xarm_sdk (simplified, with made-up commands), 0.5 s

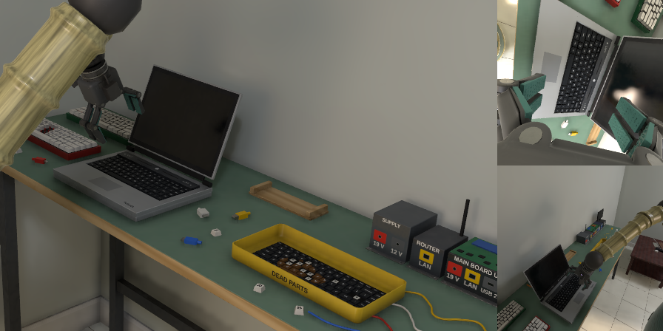R 587 241 172, 40 13 -91, 86 30 42, 111. Camera 31 -1442 779, 44 82 -37, 89 -45 7
arm.set_servo_cartesian([587.2, 241.2, 172.3, 155.1, 0.3, 109.0])
arm.set_gripper_position(846)

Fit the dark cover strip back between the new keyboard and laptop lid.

finish()
